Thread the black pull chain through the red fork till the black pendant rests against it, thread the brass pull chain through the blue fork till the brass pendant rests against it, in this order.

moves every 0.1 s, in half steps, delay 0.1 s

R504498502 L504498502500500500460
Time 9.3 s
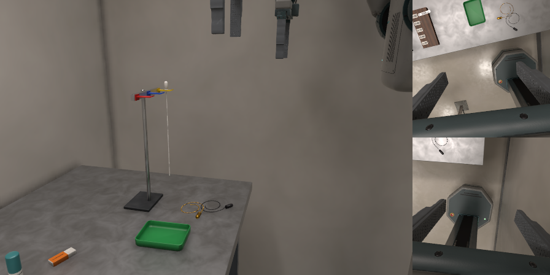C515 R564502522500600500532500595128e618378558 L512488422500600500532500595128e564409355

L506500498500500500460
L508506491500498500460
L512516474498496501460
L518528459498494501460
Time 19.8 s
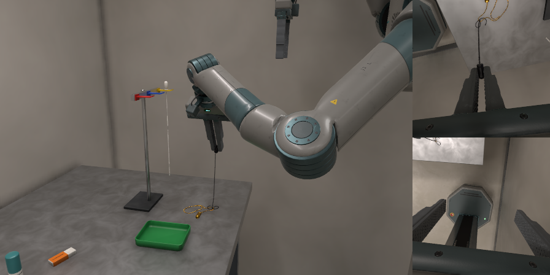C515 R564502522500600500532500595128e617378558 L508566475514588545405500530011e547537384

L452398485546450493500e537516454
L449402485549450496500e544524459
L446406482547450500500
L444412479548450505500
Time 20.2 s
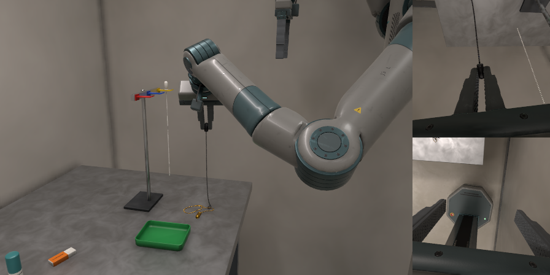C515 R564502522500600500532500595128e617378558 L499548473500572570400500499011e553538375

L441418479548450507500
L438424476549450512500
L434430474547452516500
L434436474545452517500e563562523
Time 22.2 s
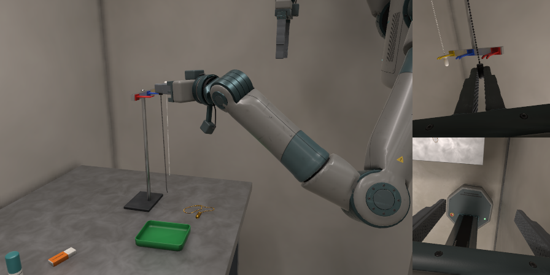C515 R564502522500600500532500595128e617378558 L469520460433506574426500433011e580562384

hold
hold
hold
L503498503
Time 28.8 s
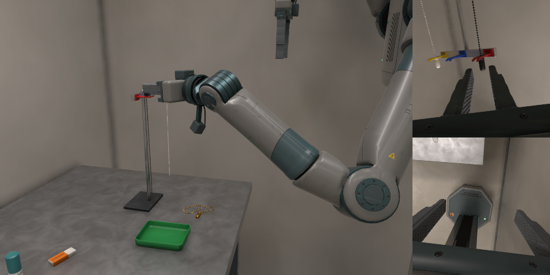C515 R564502522500600500532500595128e617378558 L463519460432505573427500432030e576561385

L551494486
L541494490
L525496495
L514498499
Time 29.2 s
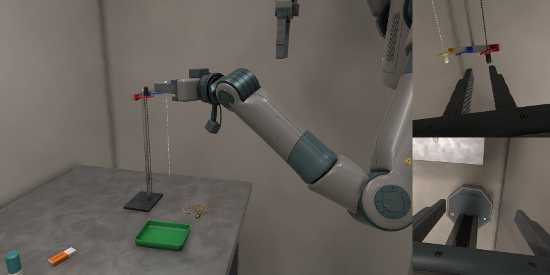C515 R564502522500600500532500595128e617378558 L472518456432505573427500432030e582563381

hold
L504498502
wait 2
L505500503497502500500
L508508504496504498500
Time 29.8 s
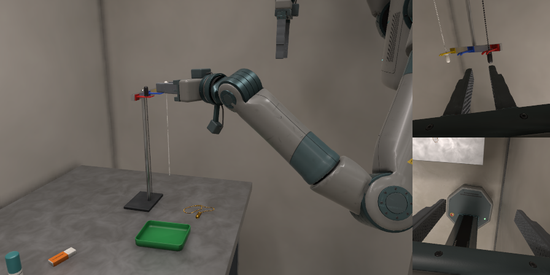C515 R564502522500600500532500595128e617378558 L472518456432505573426500432030e583563380

L512522505491510495500e490490485
L518540509485516489500
L524558514479522484500
L528576515471528480500
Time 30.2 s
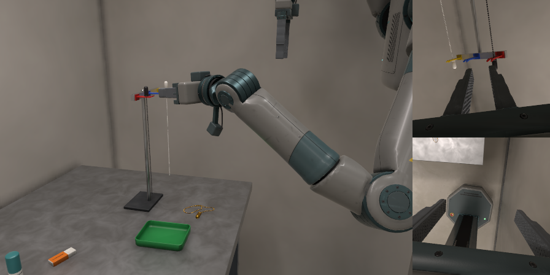C515 R564502522500600500532500595128e617378558 L474524457438513577422500437030e583561378

L534592516464534478500
L538604515458538475500
L543612514454540476500
L543616511451542478500e440450487
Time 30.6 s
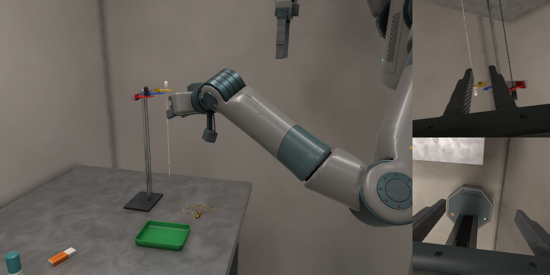C515 R564502522500600500532500595128e617378558 L480540460457537582411499454030e577554369

L540618508449542482500e437456503
L538618505449542485500e436462517
L537620503447542486500
L533620499447542489500
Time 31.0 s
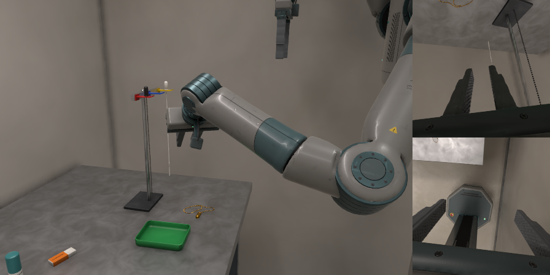C515 R564502522500600500532500595128e617378558 L486562462483564575402499479030e567546368

L529620497446542495500
L527620495448542499500
L525614495447540502500
L521606493451538504500e463496562
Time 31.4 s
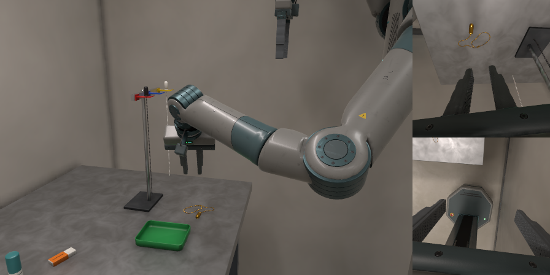C515 R564502522500600500532500595128e618378558 L491583461502585553400500505030e557542374

L515592493457532507500
L511578494465528508500
L507556496474520506500
L506538498483514504500
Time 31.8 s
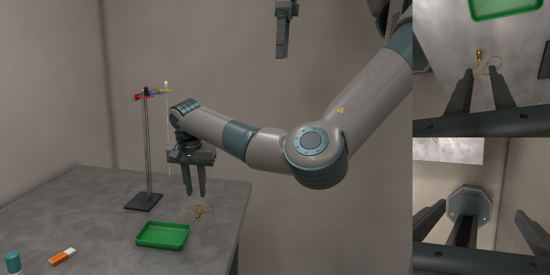C515 R564502522500600500532500595128e618378558 L493600460507595529403500524030e552541383

L504520499490508503500
hold
L503500500
hold
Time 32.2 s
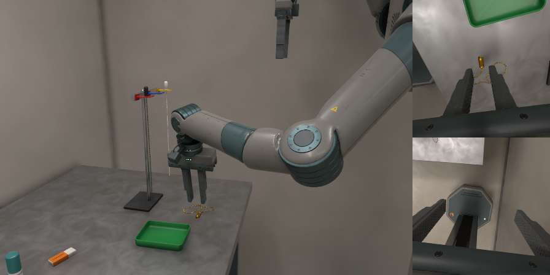C515 R564502522500600500532500595128e618378558 L493604460507597523404500529030e551541386

hold
L501498502
L501504502
L503512503
L503526503
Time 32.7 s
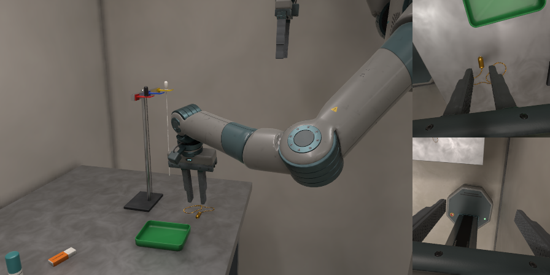C515 R564502522500600500532500595128e618378558 L493604460507597523404500529030e551541386

L504538505
L505546506498500501500
L504548507
L504542505
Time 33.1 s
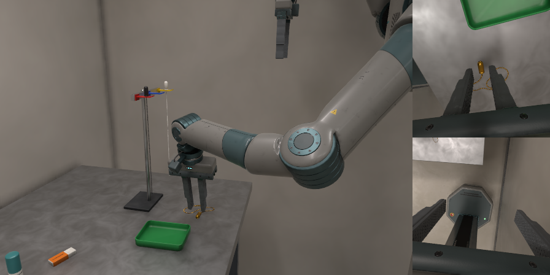C515 R564502522500600500532500595128e617378558 L494611460507597523404500529030e552543387

L503532503
L503520503
L503512503
hold
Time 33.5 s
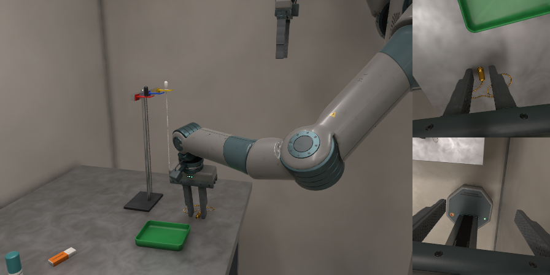C515 R564502522500600500532500595128e617378558 L494617461507597522404500529030e552545389

hold
hold
L503498500500498500495
hold
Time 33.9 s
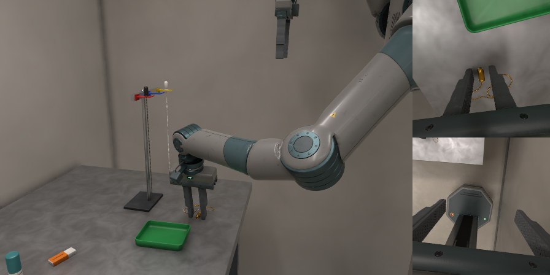C515 R564502522500600500532500595128e617378558 L494618461507597522404500529030e553545389

L503498500500500500495
hold
L501496502500500500495
hold
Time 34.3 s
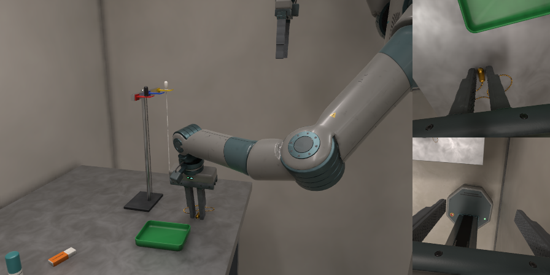C515 R564502522500600500532500595128e617378558 L494618461507597522404500529014e553545389

L501496502500500500495
L503498500
L503498500500500500497
hold
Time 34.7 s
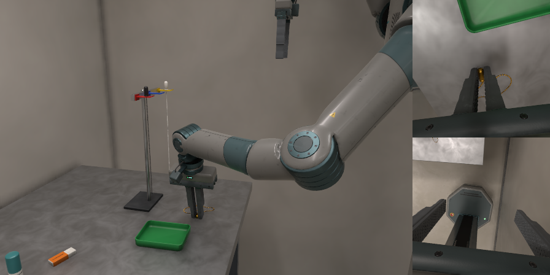C515 R564502522500600500532500595128e617378558 L493618461507597522404500528011e553545389

L503498500500500500497
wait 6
L502494499
L502488499498502501500
L501480502497506503500
L500472503495512504500
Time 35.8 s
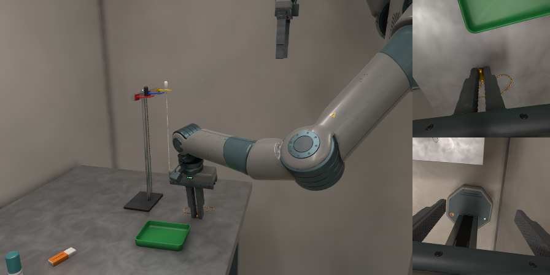C515 R564502522500600500532500595128e617378558 L493617461507597522404500529011e552545389

L500466503494518502500e485488513
L498462504493524504500
L498456507488530505500
L496452508487538506500
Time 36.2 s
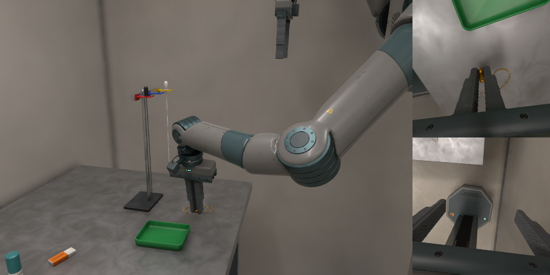C515 R564502522500600500532500595128e617378558 L493613461507598519407500536011e550543390

L495446509485544510500
L494442508483550511500
L492442509483556514500
L492442512483558517500
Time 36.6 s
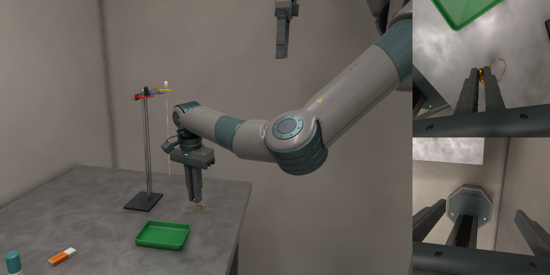C515 R564502522500600500532500595128e617378558 L492605462506599510418499557011e545537393

L493444514483560520500
L493442514484560521500e476470509
L493442514487560521500e480472504
L493440516489560525500
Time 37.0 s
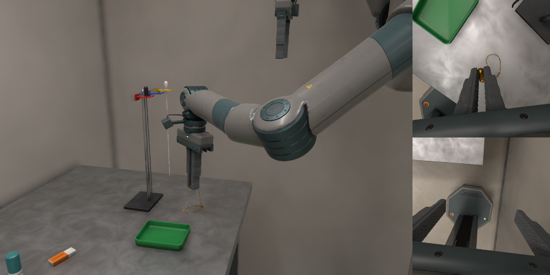C515 R564502522500600500532500595128e618378558 L490594464495600498447499584011e539531394

L493438516490560526500
L493436516492558528500
L494434515496558529500
L493432516497558531500
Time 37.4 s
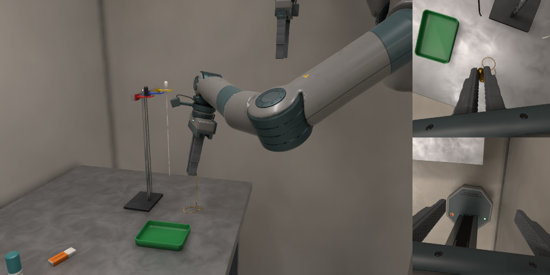C515 R564502522500600500532500595128e618378558 L488584467478597496481499598011e537525392

L493430516501558533500
L491428518504556533500
L493426516508554535500
L491422518511554535500e515476433
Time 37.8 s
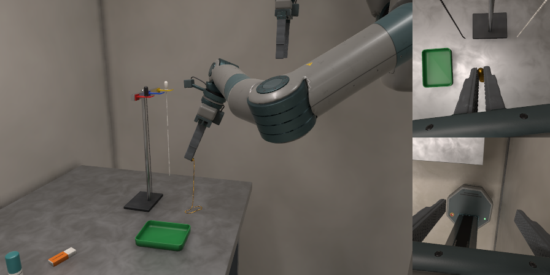C515 R564502522500600500532500595128e618378558 L486572470459591507516499599011e536519384

L490418516515552537500
L488414517518552537500
L486410517522548536500
L484406518526546538500
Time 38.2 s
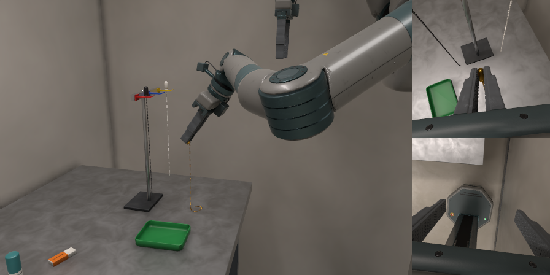C515 R564502522500600500532500595128e618378558 L484558473446579529547499588011e539515371

L481402518531542537500
L478400518533540537500
L477402516535534536500
L477408513534528532500
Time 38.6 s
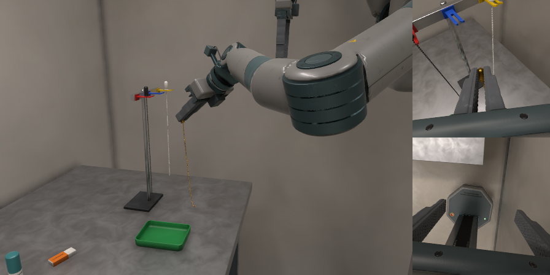C515 R564502522500600500532500595128e618378558 L481544475442562552566499575011e545509358

L479418512531522529500
L482428510529518523500
L485440510525514518500
L488450507521510516500
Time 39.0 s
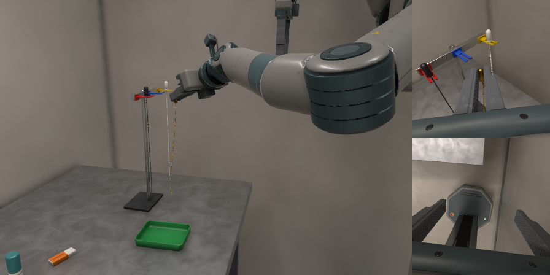C515 R564502522500600500532500595128e618378558 L477529478443539572578499562011e549507351

L492464506515506511500
L495476504509502508500
L500484503507502505500
hold
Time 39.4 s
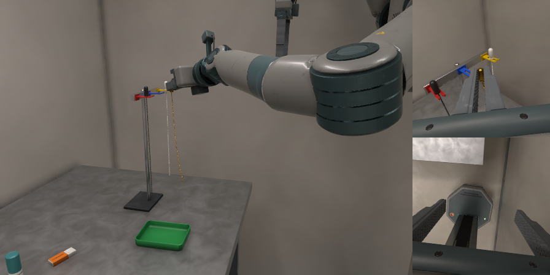C515 R564502522500600500532500595128e618378558 L474520479444525579582499557011e551507350

L501496502501500502500
hold
hold
L504498502
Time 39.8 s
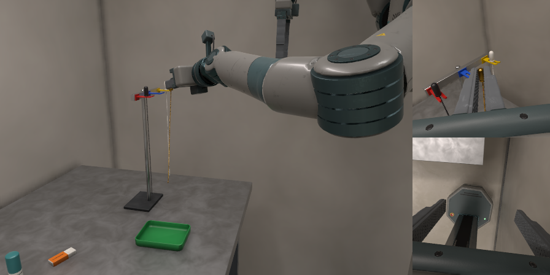C515 R564502522500600500532500595128e618378558 L474520479444523580582499557011e551508350

hold
hold
hold
hold
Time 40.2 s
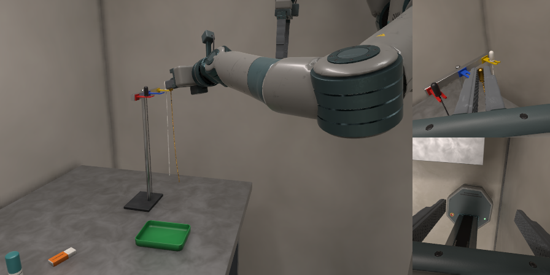C515 R564502522500600500532500595128e618378558 L474520479444523580582499557011e551508350

hold
hold
hold
hold
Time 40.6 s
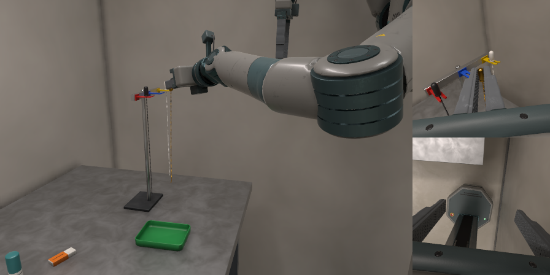C515 R564502522500600500532500595128e618378558 L474520479444523580582499557011e551508350

hold
hold
hold
hold
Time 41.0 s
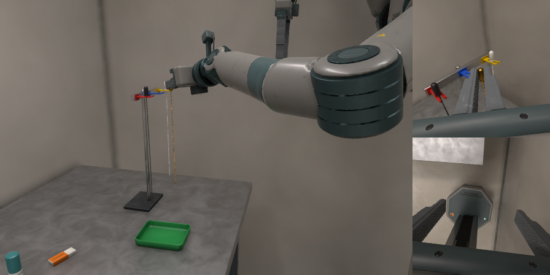C515 R564502522500600500532500595128e618378558 L474520479444523580582499557011e551508350

hold
hold
hold
hold
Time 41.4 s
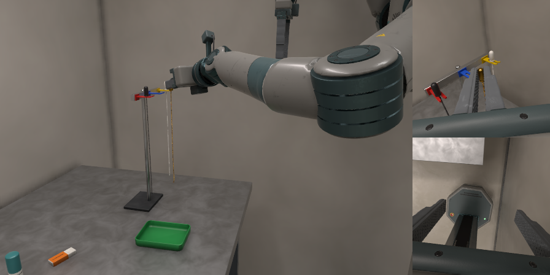C515 R564502522500600500532500595128e618378558 L474520479444523580582499557011e551508350

hold
hold
hold
hold
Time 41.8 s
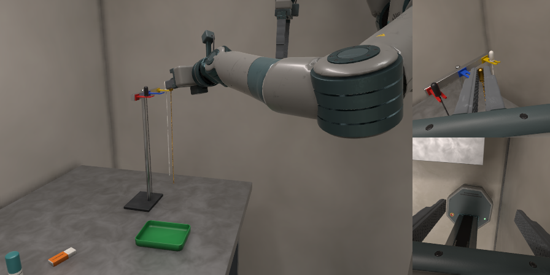C515 R564502522500600500532500595128e618378558 L474520479444523580582499557011e551508350

hold
hold
hold
hold
